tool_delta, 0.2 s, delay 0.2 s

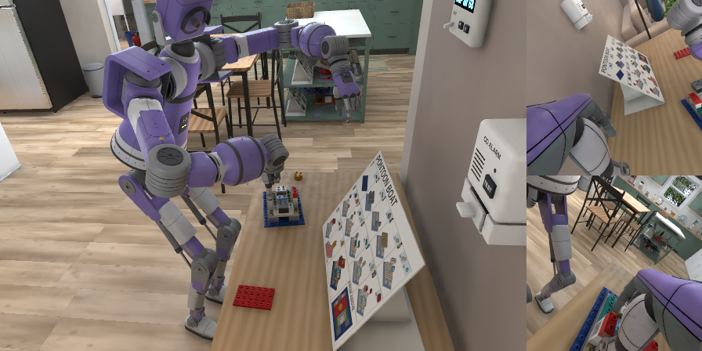R -28 668 993, -1 100 -1, -2 1 100, 26, tips 15 18 124, 15 75 125, 7 44 73, -10 40 65. L 226 497 1150, 1 100 0, -29 0 96, 26, tips 15 -18 124, 15 -75 125, 7 -44 74, -10 -40 66. Base. Camera 761, -4 52 85, 100 7 0

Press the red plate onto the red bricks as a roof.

R500500471501499500501t500500500i500500500m500500501r500500500 L500500500500500500501t500500500i500500500m500500500r500500500 B500500500
